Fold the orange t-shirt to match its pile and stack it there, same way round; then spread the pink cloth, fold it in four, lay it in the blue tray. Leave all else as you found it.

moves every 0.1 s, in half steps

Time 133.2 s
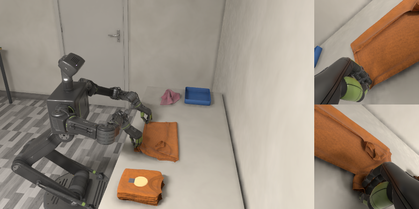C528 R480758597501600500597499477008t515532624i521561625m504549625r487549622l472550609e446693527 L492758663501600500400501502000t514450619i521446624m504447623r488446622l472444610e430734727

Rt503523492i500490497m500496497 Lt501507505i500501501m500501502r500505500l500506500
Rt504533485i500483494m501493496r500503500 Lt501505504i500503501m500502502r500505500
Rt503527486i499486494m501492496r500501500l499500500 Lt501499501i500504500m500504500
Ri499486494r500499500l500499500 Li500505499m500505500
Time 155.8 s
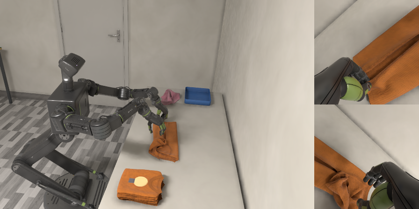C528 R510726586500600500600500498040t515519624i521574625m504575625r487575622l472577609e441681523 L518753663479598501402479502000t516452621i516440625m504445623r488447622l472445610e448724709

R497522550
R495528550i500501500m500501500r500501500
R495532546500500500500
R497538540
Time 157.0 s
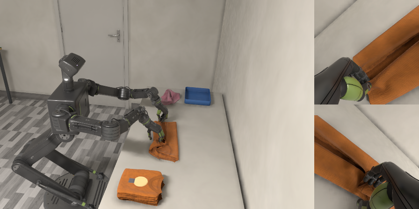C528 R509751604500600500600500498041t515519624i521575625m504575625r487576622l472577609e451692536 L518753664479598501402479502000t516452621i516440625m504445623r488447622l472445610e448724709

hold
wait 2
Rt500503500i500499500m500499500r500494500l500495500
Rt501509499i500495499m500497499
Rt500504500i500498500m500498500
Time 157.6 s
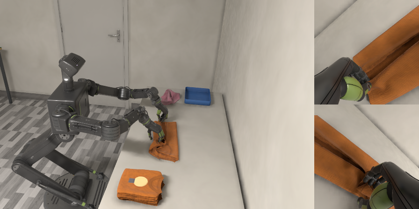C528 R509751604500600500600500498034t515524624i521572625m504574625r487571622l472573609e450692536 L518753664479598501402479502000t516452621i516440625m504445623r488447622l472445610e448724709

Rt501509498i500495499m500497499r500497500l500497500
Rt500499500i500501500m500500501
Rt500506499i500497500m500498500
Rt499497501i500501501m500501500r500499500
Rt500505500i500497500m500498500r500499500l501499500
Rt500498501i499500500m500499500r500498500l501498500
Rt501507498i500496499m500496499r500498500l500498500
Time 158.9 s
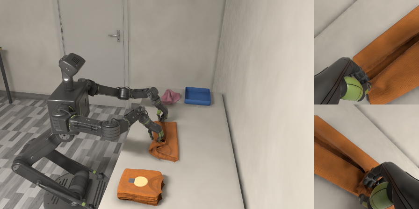C528 R509751604500600500600500498023t515530624i521567625m504568625r487566622l472568609e450692536 L518753664479598501402479502000t516452621i516440625m504445623r488447622l472445610e448724709

Rt500500501i500501500m499500500r500498500l500498500
Rt500508499i500498500m500499500r500497500l500497500
Rt500502499i500500501r500497500l500497500
Rt500508497i500495499m500496499r500497500l500497500
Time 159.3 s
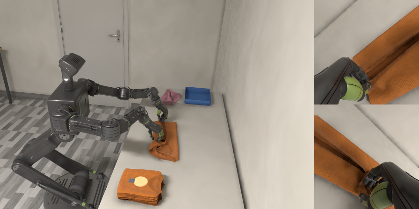C528 R509751604500600500600500498020t515532624i521567625m504567625r487564622l472566609e450692536 L518753664479598501402479502000t516452621i516440625m504445623r488447622l472445610e448724709

Rt500498501i500496500m500496500r500499500l500499500
Rt500502500i500498500m500499500r500499500l500499500
Rt501508498i500497499m500499500r500499500l500499500
Rt500501500i500499500r500497500l500497500
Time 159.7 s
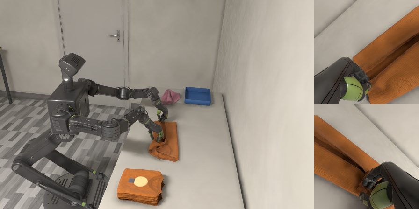C528 R509751604500600500600500498015t515534623i521563625m504564625r487563622l472564609e450692536 L518753664479598501402479502000t516452621i516440625m504445623r488447622l472445610e448724709

Rt500503499i500497499m500498499r500497500
Rt499495502i500502501m500500501
Rt500504499i500498500m500499500
Rt500497501i500501501m500501501
Rt501506498i500496499m500498499r500499500l500499500
Rt500498501i501500500m500499500
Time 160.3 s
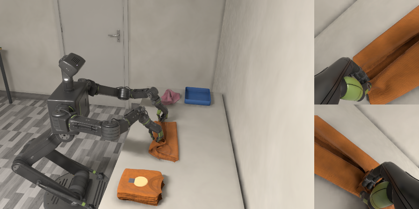C528 R509751604500600500600500498008t516538622i521560625m504562625r487559622l472561609e450692536 L518753664479598501402479502000t516452621i516440625m504445623r488447622l472445610e448724709

Rt500504499i500497499m500498499r500499500l500499500
Rt499496502i500502501m500501501r500499500l500499500
Rt500504499i500498500m500499500r500499500l500499500
Rt499497502i500499501m500497501r500501500l500501500
Rt500503499i500498499m500499499r500499500l500499500
Rt500497501i500499500m500498500r500501500l500501500
Rt500504499i500498500r500496500l500496500
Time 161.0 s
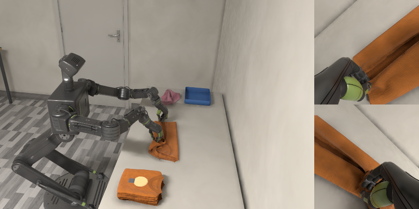C528 R509751604500600500600500498006t515538623i521558625m504560625r487558622l472560609e450692536 L518753664479598501402479502000t516452621i516440625m504445623r488447622l472445610e448724709

Rt500499501i500498501m500497501r500499500l500499500
Rt500504499i500499500m500499500r500497500l501497500
Rt501511497i500495498m500497499r500498500l501498500
Rt500503501i500495500m500495500r500494500l500494500
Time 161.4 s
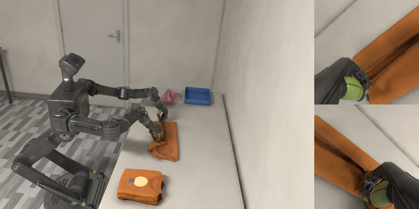C528 R509751604500600500600500498000t515542623i521556625m504558625r487555622l473557609e450692536 L518753664479598501402479502000t516452621i516440625m504445623r488447622l472445610e448724709

Ri500497501r500494500
Rt500500501i500496500m500496500r500494500l500494500
Rt500504500i500494499m500495500r500496500
Rt500505500i500494499m500495500
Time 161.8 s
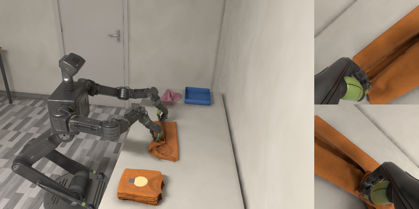C528 R509751604500600500600500498000t515542625i521553626m504552625r487548622l472550610e450692536 L518753664479598501402479502000t516452621i516440625m504445623r488447622l472445610e448724709

Ri500494499m500495500
Rt501506498i499495498m500498499l500499500
Rt501517494i498490496m500495497
Rt502524491i498486495m501493497
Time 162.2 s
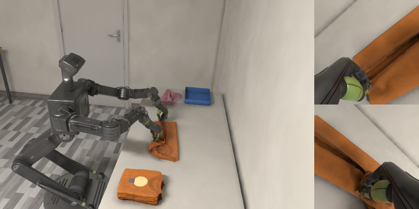C528 R509751604500600500600500498000t514543625i521552626m504549625r487547622l472549610e450692536 L518753664479598501402479502000t516452621i516440625m504445623r488447622l472445610e448724709

Rt503524491i498485494m501493497
hold
hold
Rt504523491
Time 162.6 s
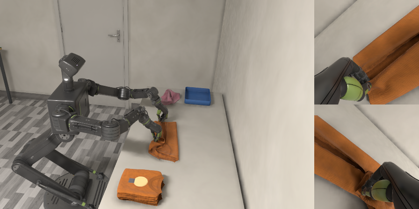C528 R509751604500600500600500498000t513544625i517553626m504549626r487547622l472549610e450692536 L518753664479598501402479502000t516452621i516440625m504445623r488447622l472445610e448724709

R498492498t504521492i503485494m501495497r500501500l500501500
R498480498t503510496i503492497m500500498r500504500l499505500
R498468496t502494499i502500499m500506499r500508500l500509500
R498464494t501490500i500507501m500509500r501508500l500509500
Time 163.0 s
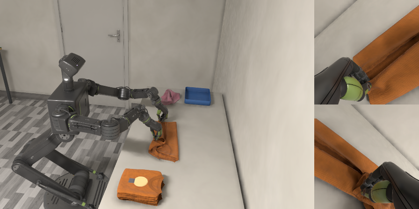C528 R509748604500600500600500498000t514544625i521553626m504551625r487551622l472553609e450690535 L518753664479598501402479502000t516452621i516440625m504445623r488447622l472445610e448724709

R496466492t501490500i500507500r500510500l501508500e494478492
R496466488t501492500i501508500m500508501r500508500l500506500
R496466484t500492500i500508499m500508500r500509500l500507500
R496466480l500507500
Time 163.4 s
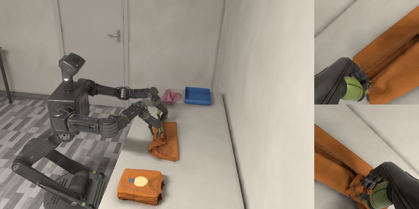C528 R509741602500600500600500498014t515533624i521561626m504562626r488562622l472563609e449686533 L518753664479598501402479502000t516452621i516440625m504445623r488447622l472445610e448724709

R491470474t500492500i500507500m500507500r500507500l500508500
R491472470l500506500
R489474468t500493500i500506500m500506500r500506500l500507500
R487478466
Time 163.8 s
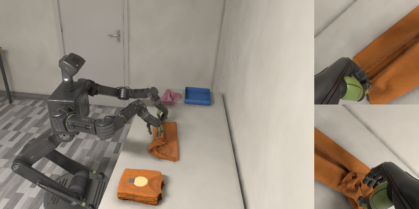C528 R507734594500600500600500498031t515524625i521570626m504570625r488571622l472573610e445684528 L518753664479598501402479502000t516452621i516440625m504445623r488447622l472445610e448724709

R489482466t500495500i500505500m500505500r500505500l500505500
R489484468
R491488476
Ri500501500
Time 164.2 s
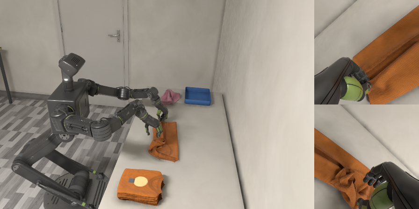C528 R506732589500600500600500498039t515520624i521574626m504574626r487575622l472577610e442683522 L518753664479598501402479502000t516452621i516440625m504445623r488447622l472445610e448724709

R498498498
hold
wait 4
R496498502
hold
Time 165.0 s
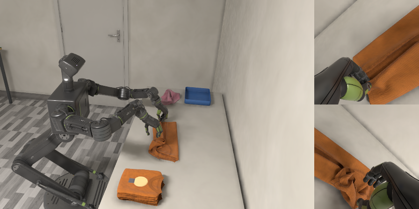C528 R505732589500600500600500498039t515520624i521574626m504574626r487575622l472577610e442683522 L518753664479598501402479502000t516452621i516440625m504445623r488447622l472445610e448724709

R498498500
hold
Rt500499500i500501500m500501500r500501500l500501500
R496500500500510500500
R494502502500522500500i500501500m500502500r500501500e508490516
R492508504500528500500t500499500m500501500
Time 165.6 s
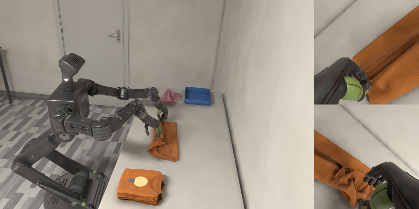C528 R505732589500600500599500490041t515519624i521575626m504575626r487575622l472577610e442682524 L518753664479598501402479502000t516452621i516440625m504445623r488447622l472445610e448725709

R492512502500530500500t500498500i500501500m500501500r500502500l500502500
R492520502500534500500
R494526502500536500500t500498500i500502500m500502500
R494532502500538500500
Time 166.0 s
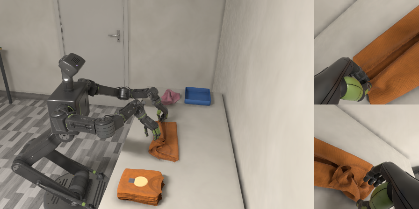C528 R504736589500600500595500468043t515517624i521576626m504576626r487577622l472579610e446683529 L518753664479598501402479502000t516452621i516440625m504445623r488447622l472445610e448725709

R496534500500536500500
R496538500500528500500
R498542500500520500500e512518520
R498544498500514500500e510516518
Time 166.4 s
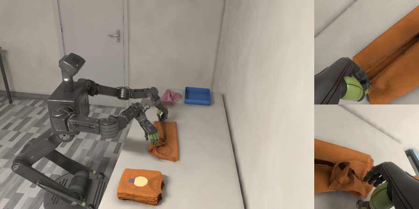C528 R503746589500600500583500445046t515517624i521577626m504578626r487577622l472579610e449687534 L518753664479598501402479502000t516452621i516440625m504445623r488447622l472445610e448724709

R498540500500510500500
R498524500
hold
R498498500500500500500
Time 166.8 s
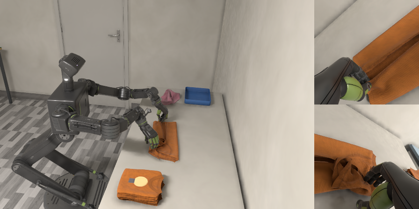C528 R503752590500600500581500441046t515517624i521577626m504578626r487577622l472579610e450690536 L518753664479598501402479502000t516452621i516440625m504445623r488447622l472445610e448724709

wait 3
Rt500502500i500499500m500499500r500496500l500496500
Rt501506499i500497499m500498499r500494500l500494500
Rt500504500i500496500m500495500r500497500l501497500
Rt500505500i500497500m500498500r500497500l501497500
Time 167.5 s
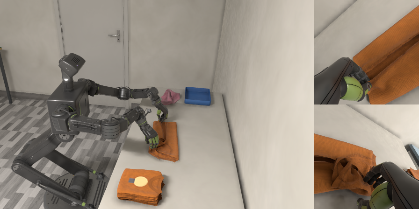C528 R503752590500600500581500441039t515521624i521575625m504575625r487573622l472574610e450690536 L518753664479598501402479502000t516452621i516440625m504445623r488447622l472445610e448724709

Rt500500501m500497500r500501500l500501500
Rt500507499i500496499r500496500l500496500
Rt500499500i500499500m500499500r500498500l500498500
Rt500505499i500497500m500498500r500495500l500496500
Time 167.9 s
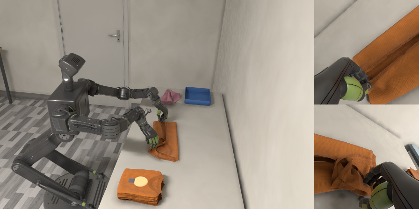C528 R503752590500600500581500441033t515524624i521572625m504573625r487570622l473572610e450690536 L518753664479598501402479502000t516452621i516440625m504445623r488447622l472445610e448724709

Rt500501500i500497500m500495500r500499500l500499500
Rt500505500i500498500m500499500r500498500l500498500
Rt500500501i500498500m500497500r500501500l500500499
Rt500505499i500497500r500496500l500496500
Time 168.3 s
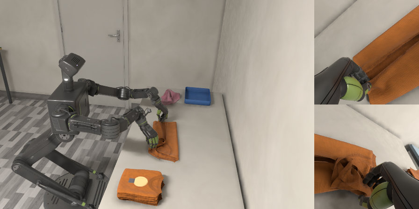C528 R503752590500600500581500441027t515527624i521569625m504569625r487568622l472570609e450690536 L518753664479598501402479502000t516452621i516440625m504445623r488447622l472445610e448724709

Rt500501500m500496500r500498500l500498500
Rt500505499m500499500r500496500l500496500
Rt500501500i500497500m500496500l500498500
Rt500503500i500498500m500498500r500496500l500496500
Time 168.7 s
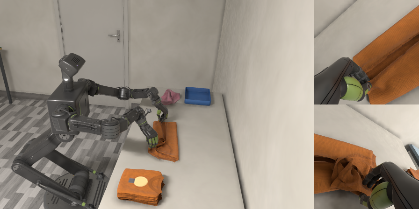C528 R503752590500600500581500441020t515531624i521566625m504566625r487564622l472566609e450690536 L518753664479598501402479502000t516452621i516440625m504445623r488447622l472445610e448724709

Rt500499501i500498500m500497500r500500499l501500500
Rt500505499i500497499m500498499r500497500l500497500
Rt501513496i500493498m500496498r500497500l500497500
Rt501515495i500493498m500496498r500496500l500496500
Rt501511496m500497499
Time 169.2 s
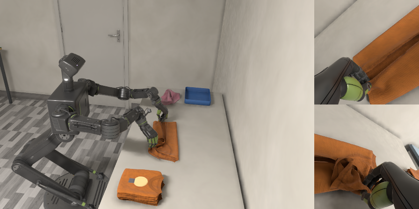C528 R503752590500600500581500441003t516542621i521558623m504561624r487560622l472562609e450690536 L518753664479598501402479502000t516452621i516440625m504445623r488447622l472445610e448724709

Rt501508498i500496499m500497500
Rt501506498i499495499r500499500l500499500
Rt501507498m500498500r500498500l500499500
Rt501507497i499493498m500497499r500497500l500498500
Rt501508497i500493498l500498500
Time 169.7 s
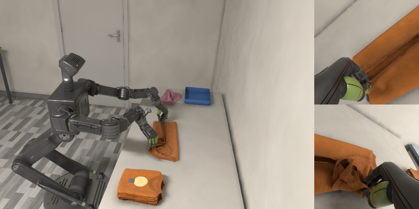C528 R503752590500600500581500441000t516544621i520558624m504558624r487557622l473560609e450690536 L518753664479598501402479502000t516452621i516440625m504445623r488447622l472445610e448724709

Rl500498500
Rt501509497i500492498m500497500r500499500
Rl500499500
Rr500499500l500499500
Rt501510496i500491497m500496499r500498500l500498500
Rt501511496
hold
Ri499490497r500499500l500499500
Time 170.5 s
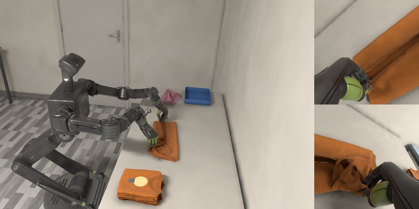C528 R503752590500600500581500441000t516545622i522558625m504556625r487554621l472556609e450690536 L518753664479598501402479502000t516452621i516440625m504445623r488447622l472445610e448724709

R498496498l500499500
R498486494500504500500t501511495m501496498r500499500
R500476490500508500500t502512495l500499500
R502472488500510500500r500499500
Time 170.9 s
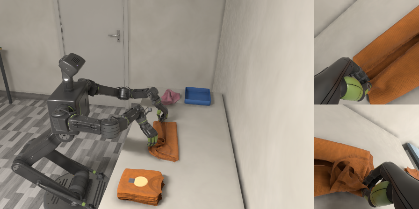C528 R503749589500600500579500439000t515544622i521558625m504556624r487553622l472555609e450689535 L518753664479598501402479502000t516452621i516440625m504445623r488447622l472445610e448724709

R504472484500512500500
R506476482500514498500
R508480482500516500500
R516484480502520502500
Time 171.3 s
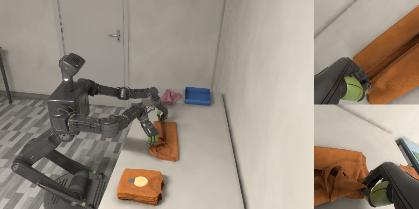C528 R506744584500600500571501430000t515544622i521558625m504556624r487552622l472554609e450687535 L518753664479598501402479502000t516452621i516440625m504445623r488447622l472445610e448724709

R522490479504522502500
R528494479504524504500
R532494481504526504500
R530498487504524502500
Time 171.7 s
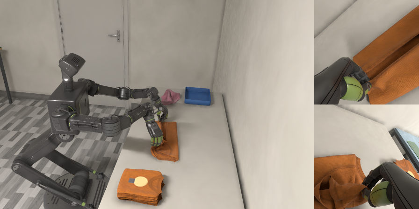C528 R511743581497600503558504419000t515544622i521558625m504556624r487552622l472554609e451687538 L518753664479598501402479502000t516452621i516440625m504445623r488447622l472445610e448724709

R526504493504522502500i499490496
R522512495504518502500
R520518498504516500500e509508524
R518518498502514500500
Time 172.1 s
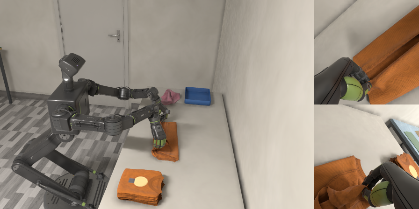C528 R517746580497600507544508411000t515544622i521558625m504556624r487552622l472554609e453689543 L518753664479598501402479502000t516452621i516440625m504445623r488447622l472445610e448724709

R514516498502512500500
R508510498500508500500
hold
hold
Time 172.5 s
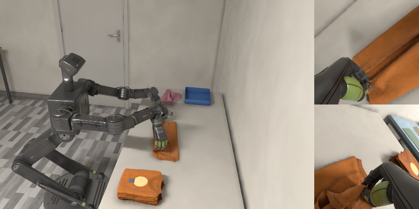C528 R519748580497600507540508409000t515544622i521557625m504556624r487552622l472554609e454691547 L518753664479598501402479502000t516452621i516440625m504445623r488447622l472445610e448724709

hold
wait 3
R496498502t502511496m500496499
Rt501509496i500491497m500497499
R496500504498500498500t501505498i500494498m500498499r500502500l500501500
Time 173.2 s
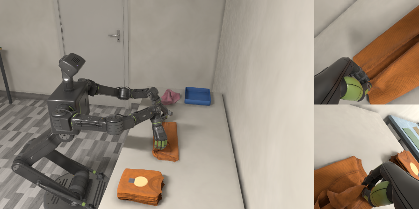C528 R519748580497600507540508409000t515544622i521557625m504556625r487552622l472554609e454691547 L518753664479598501402479502000t516452621i516440625m504445623r488447622l472445610e448724709

R496500504496500498500t500496501i500499499m500502500r500506500l500506500
R496500504t500490502i500503500m500505500r500509500
R496500504498500498500t500486503i500506501m500507501r500509500l500507500
R496500504498500498500t500489502i500506501l500507500
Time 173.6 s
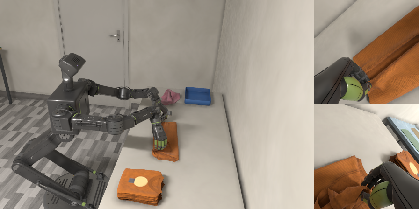C528 R519749581498600505540505409010t515535624i521560625m504560625r487561621l472561609e454691548 L518753664479598501402479502000t516452621i516440625m504445623r488447622l472445610e448724709

R496500504498500498500t500493500i500505500m500505500r500505500l500507500
R496500504496500498500t500497500m500503500
Rt500497500i500504500m500504500r500504500l500504500
R496500502498500498500
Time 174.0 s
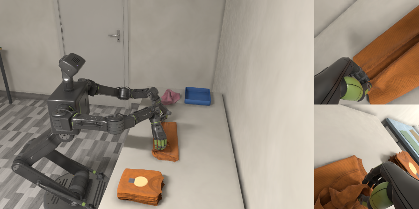C528 R518749582499600503540503409023t515528624i521566625m504566625r487567621l472568609e455691549 L518753664479598501402479502000t516452621i516440625m504445623r488447622l472445610e448724709

R496500502498500498500t500496500i500504500m500504500r500504500l500504500
R496500504498500498500
R496498504498500498500
R496498502498500500500
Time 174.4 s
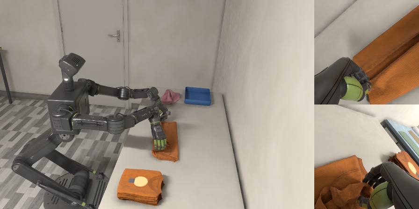C528 R518750582501600501540501409030t515525624i521569625m504569625r487570621l472571609e455691549 L518753664479598501402479502000t516452621i516440625m504445623r488447622l472445610e448724709

hold
R498498498
hold
R500498498
R506498502500498500500
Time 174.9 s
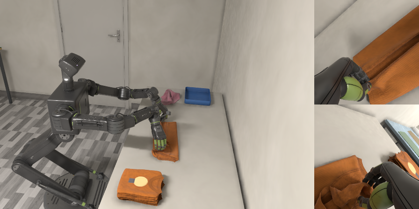C528 R518750582500600501540500408030t515524624i521569625m504570625r487570621l472571609e455691550 L518753664479598501402479502000t516452621i516440625m504445623r488447622l472445610e448724709

R514500506
R518500508500496500500
R520500508500496500500
R524500505498496498500
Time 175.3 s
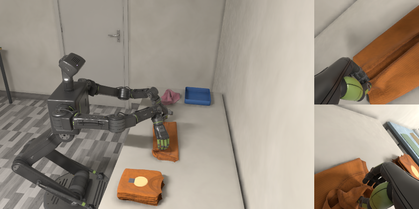C528 R522750584500600501543501410030t515524624i521569625m504570625r487570621l472571609e456692554 L518753664479598501402479502000t516452621i516440625m504445623r488447622l472445610e448724709

R526500503498494498500
R528500501500494500500
R530500499500496500500
R532498499500496498500
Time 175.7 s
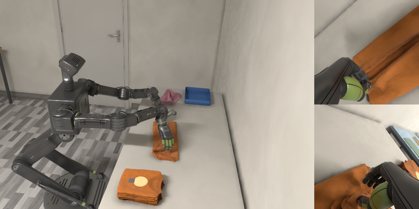C528 R530751584500600500546500411030t515524624i521569625m504570625r487570621l472571609e457694559 L518753664479598501402479502000t516452621i516440625m504445623r488447622l472445610e448724709

R532498499500496498500
R534498501500494500500
R534496501
R530496499500496498500
